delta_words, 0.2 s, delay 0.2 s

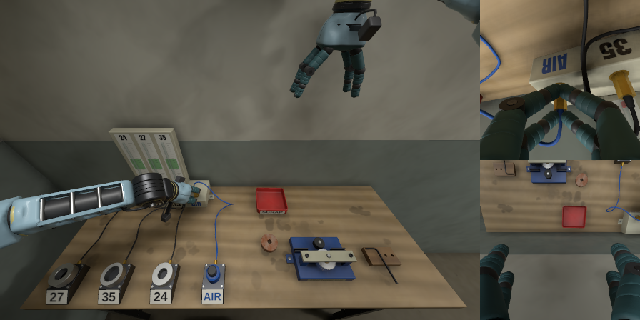R 199 122 396, 0 100 0, -100 0 -1, 112, tips 19 -66 131, 19 66 131, -19 66 131, -19 -66 131. L -181 490 373, 19 80 56, -94 -2 33, 0, tips 19 5 130, 19 -5 130, -19 -8 131, -19 9 131. Base. Camera 579, 0 66 75, 100 0 0

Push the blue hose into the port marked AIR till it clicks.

R away 1 tipaway 0 L down 8 away 1 tipaway 0t500478486i500534474m500536473r500463473 B500500500
